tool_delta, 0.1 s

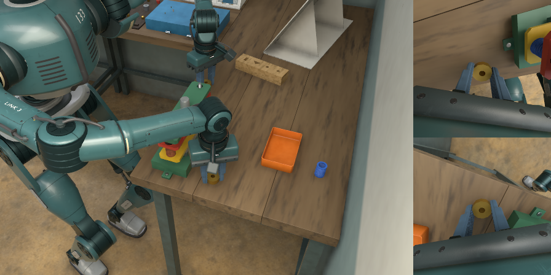R 4 733 600, -1 100 1, -98 -1 -20, 31. L -13 703 948, -2 100 0, -75 -1 -66, 31. Base. Camera 765, -1 70 71, 100 2 0

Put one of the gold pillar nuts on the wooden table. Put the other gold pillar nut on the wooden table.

R500500516501501505491 L499499533501501531491 B500500500
